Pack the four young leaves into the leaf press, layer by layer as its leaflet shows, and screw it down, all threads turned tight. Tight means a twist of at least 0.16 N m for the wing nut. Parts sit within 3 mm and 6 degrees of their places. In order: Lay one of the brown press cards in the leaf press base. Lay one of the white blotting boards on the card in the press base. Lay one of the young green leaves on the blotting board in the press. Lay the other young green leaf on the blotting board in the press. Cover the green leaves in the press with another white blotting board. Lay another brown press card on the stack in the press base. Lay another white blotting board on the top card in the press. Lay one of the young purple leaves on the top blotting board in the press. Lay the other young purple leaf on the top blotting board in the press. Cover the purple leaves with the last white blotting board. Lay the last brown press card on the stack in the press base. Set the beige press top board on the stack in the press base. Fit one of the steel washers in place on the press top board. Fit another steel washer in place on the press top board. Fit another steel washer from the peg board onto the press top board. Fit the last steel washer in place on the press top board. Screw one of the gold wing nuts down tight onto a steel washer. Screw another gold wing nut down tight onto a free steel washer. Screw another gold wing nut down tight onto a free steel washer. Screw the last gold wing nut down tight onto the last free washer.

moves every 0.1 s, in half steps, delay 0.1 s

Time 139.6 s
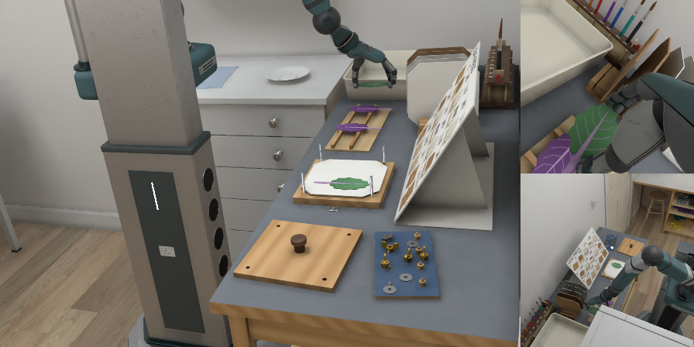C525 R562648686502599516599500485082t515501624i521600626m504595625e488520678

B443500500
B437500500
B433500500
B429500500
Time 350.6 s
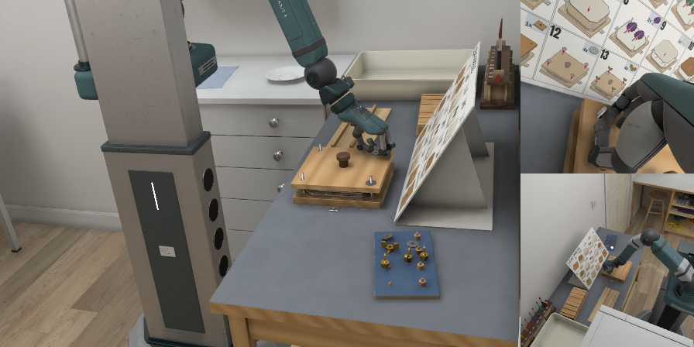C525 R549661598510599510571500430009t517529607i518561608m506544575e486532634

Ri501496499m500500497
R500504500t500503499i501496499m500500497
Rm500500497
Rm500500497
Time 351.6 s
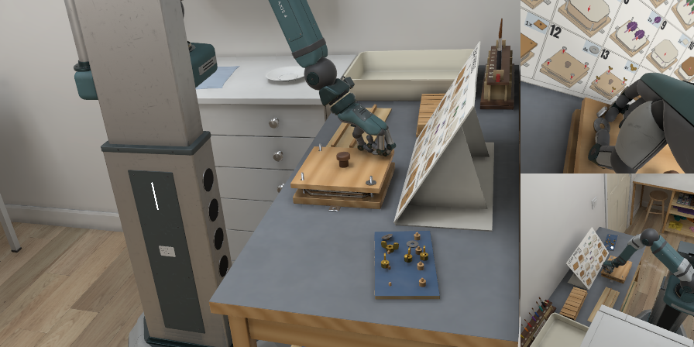C525 R549661598510599510571500430007t518531606i518562608m506544566e486533634

R500488500
R500476500
R500470498
R506476488
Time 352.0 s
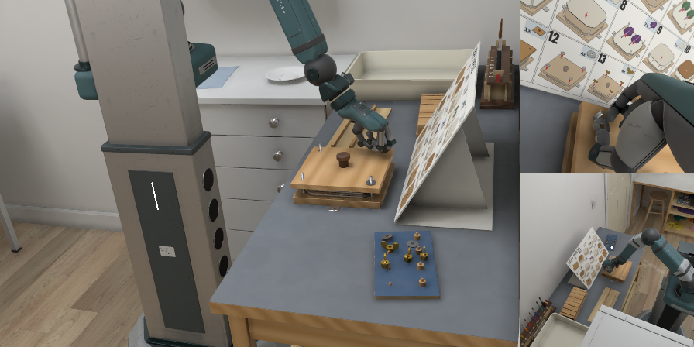C525 R549658598510599510571500430007t518531607i518562608m506544565e485531634

R509486480500502500500
R507496484
hold
hold
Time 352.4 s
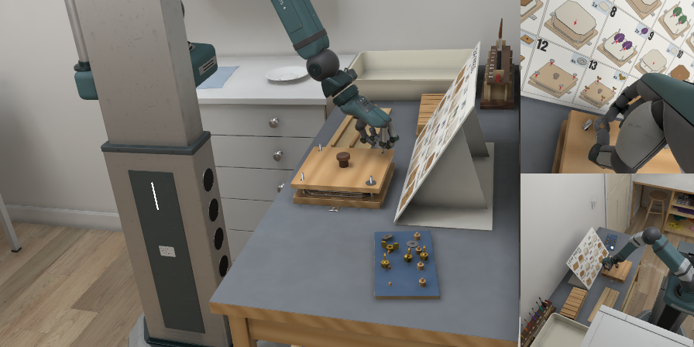C525 R550656595510599510571500429007t518531607i518562608m506544565e484529634

hold
R506500504
R510502510
R512502514500498498500
R510502512
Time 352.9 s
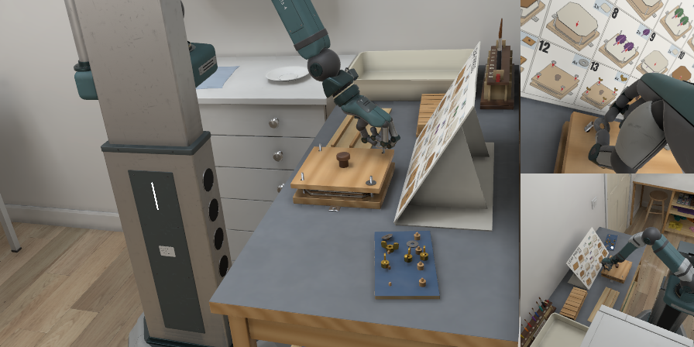C525 R551656596510599510571500430007t518531607i518562608m506544565e484530634

R506502508
R502504502
R502504500
R500504500
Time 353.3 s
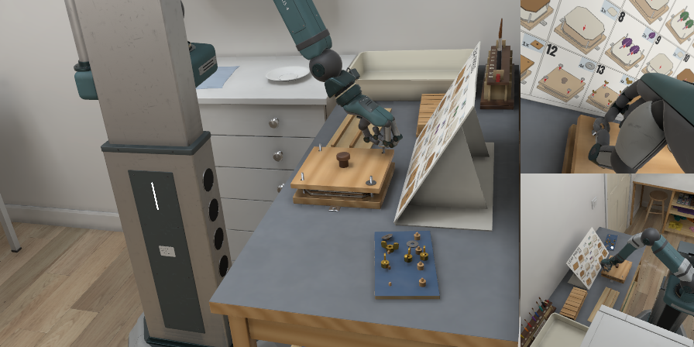C525 R553656597511599510572499430007t518531607i518562608m506544565e485530635

R500506502
hold
R500504500
hold
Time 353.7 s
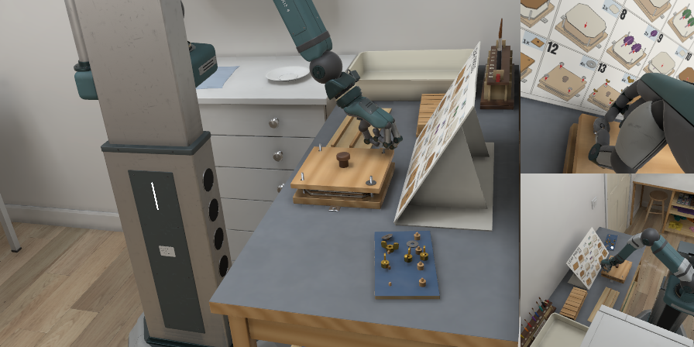C525 R553657597511599510572499430007t518531607i518562608m506544565e486531635

hold
hold
R500502500
R500506500
R500510500
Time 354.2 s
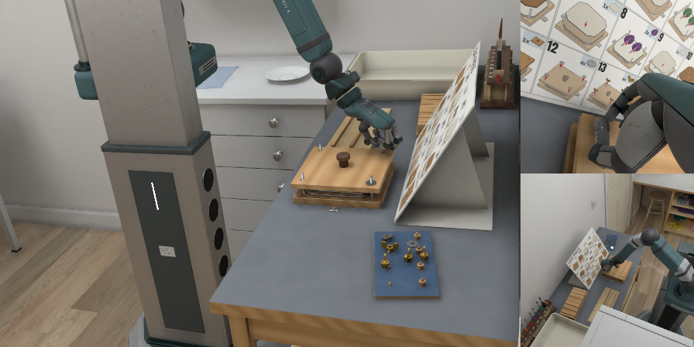C525 R553658597511599510572499430007t518531607i518562608m506544565e486531635

R500512500
R500512500
R500512500
hold
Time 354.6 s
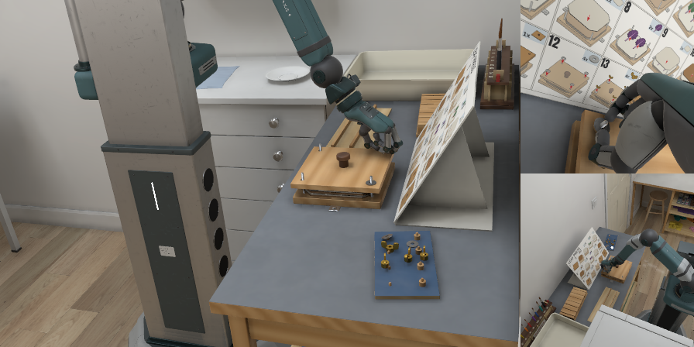C525 R553660597511599510572499430007t518531607i518562608m506544565e487533634

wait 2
Rt500501499m500501499
Ri500498499
Rt500499500i500501500m500499500
Rt500497501i500503500m500499501
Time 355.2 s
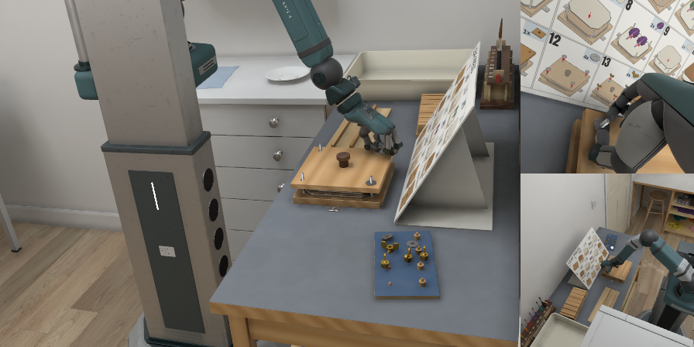C525 R553661597511599510572499430008t518531607i518562608m506545564e487534634

Rt500494501i500505500
Rt499496500i499506500m500500504
Rm500500506
Ri499502499m500500506
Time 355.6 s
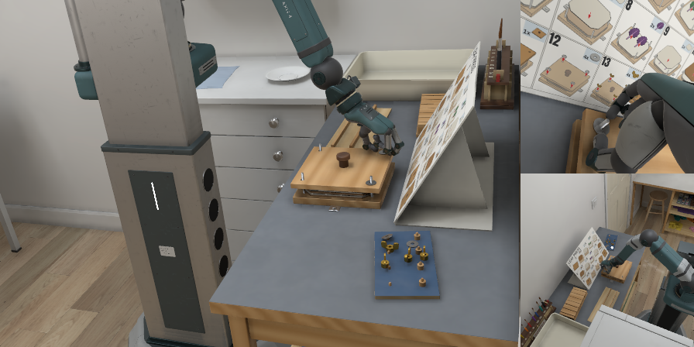C525 R553661597511599510572499430015t517526607i518568608m506543567e487534634

R500498500i500500499m500500505
R500482500
R500464504t500498500i500502500
R507458518498494502500m500500501
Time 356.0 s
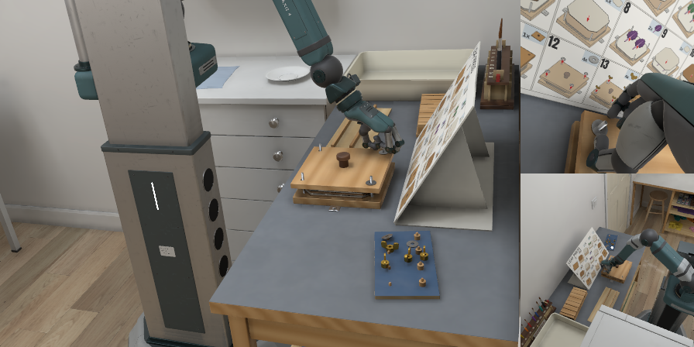C525 R553659597511599510572499430015t517526607i517568607m506543573e486533634

R515464534496486504500
R526476549492478506500t500499500
R534486559490472506500
R550480554492472506500
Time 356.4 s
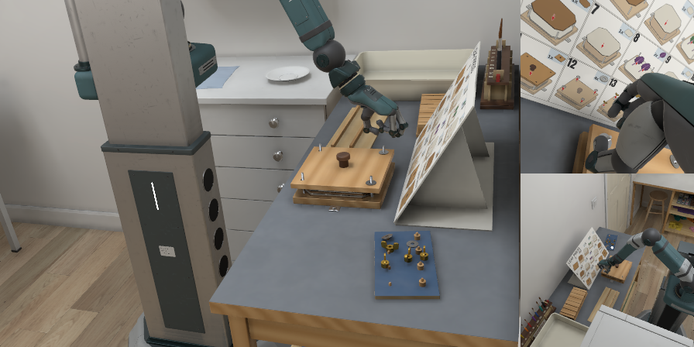C525 R556652604507599507579499439018t517524607i517570608m506543574e485527639

R565466540492476506500
R571464522494482504500
R562472510496488502500
R538486505498494500500
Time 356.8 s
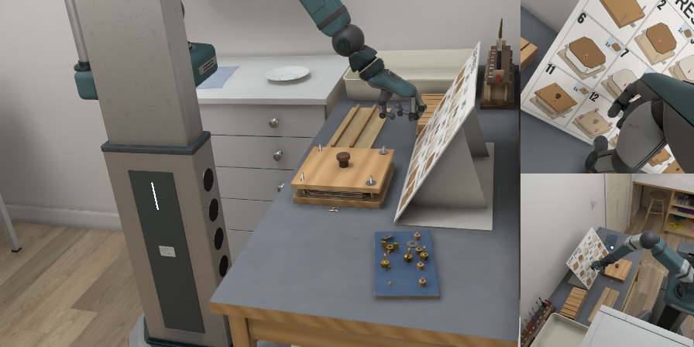C525 R569646611503600503588499453019t517523607i517570608m506543574e488527644

R516494503
hold
hold
hold
B496500500
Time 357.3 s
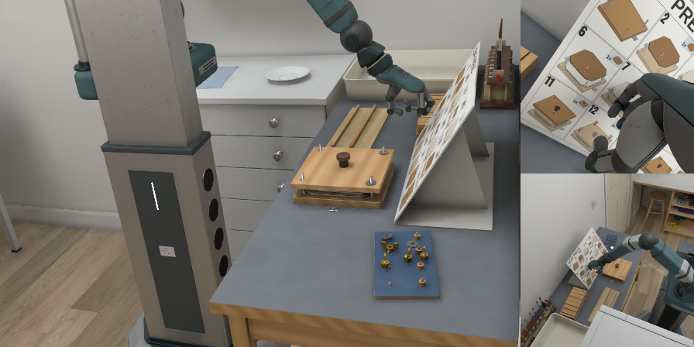C525 R572645611503600503589499454019t517523607i517570608m506543574e489528645

B489500500
B479500500
B470500500
B462500500
